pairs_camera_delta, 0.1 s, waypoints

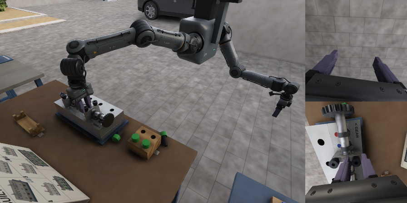R -317 29 768, -1 79 62, -50 53 -69, 30. L 912 76 1197, -1 79 61, 67 -45 59, 94. Base. Camera 1526, 1 -79 -61

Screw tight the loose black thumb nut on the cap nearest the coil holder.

R: position x=+0 y=+0 z=+0 rotation rx=+0.0 ry=+0.3 rz=+0.3 grip=-18 | L: position x=+0 y=+0 z=+0 | base forward=+0 left=+0 turn_left=+0.0
